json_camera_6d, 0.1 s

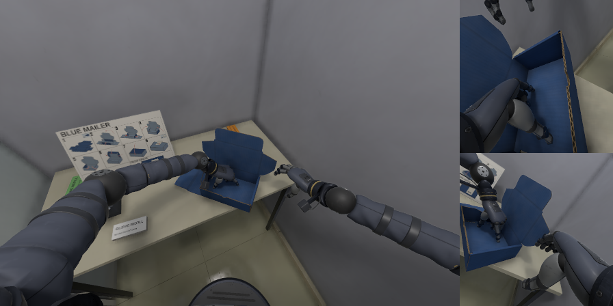R 209 124 659, -27 42 87, -32 -89 33, 80, tips 15 -1 124, 21 94 126, 4 94 125, -13 94 122, -28 95 107. L -16 158 801, 1 66 75, -99 10 -8, 70, tips 15 12 123, 15 -102 125, 6 -44 74, -10 -40 66, -22 -39 60. Base. Camera 703, 0 -69 -73
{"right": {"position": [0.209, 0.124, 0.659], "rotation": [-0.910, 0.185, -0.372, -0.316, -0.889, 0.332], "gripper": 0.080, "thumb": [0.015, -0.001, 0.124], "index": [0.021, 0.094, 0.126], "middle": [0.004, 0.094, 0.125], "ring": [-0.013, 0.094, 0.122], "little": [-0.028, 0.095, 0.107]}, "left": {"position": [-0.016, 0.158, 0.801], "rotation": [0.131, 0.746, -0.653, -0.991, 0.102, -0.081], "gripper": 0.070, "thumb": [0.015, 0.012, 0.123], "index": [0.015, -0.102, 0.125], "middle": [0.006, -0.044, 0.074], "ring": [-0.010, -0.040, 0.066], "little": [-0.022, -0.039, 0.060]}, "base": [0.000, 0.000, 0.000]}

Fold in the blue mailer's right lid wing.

{"right": {"position": [0.231, 0.106, 0.674], "rotation": [-0.880, -0.085, -0.467, -0.134, -0.900, 0.416], "gripper": 0.080, "thumb": [0.015, 0.000, 0.124], "index": [0.021, 0.094, 0.125], "middle": [0.004, 0.095, 0.125], "ring": [-0.013, 0.095, 0.121], "little": [-0.028, 0.095, 0.107]}, "left": {"position": [-0.019, 0.162, 0.806], "rotation": [0.127, 0.744, -0.656, -0.992, 0.095, -0.084], "gripper": 0.055, "thumb": [0.013, 0.003, 0.126], "index": [0.015, -0.092, 0.127], "middle": [0.006, -0.043, 0.075], "ring": [-0.010, -0.040, 0.066], "little": [-0.021, -0.039, 0.060]}, "base": [0.000, 0.000, 0.000]}
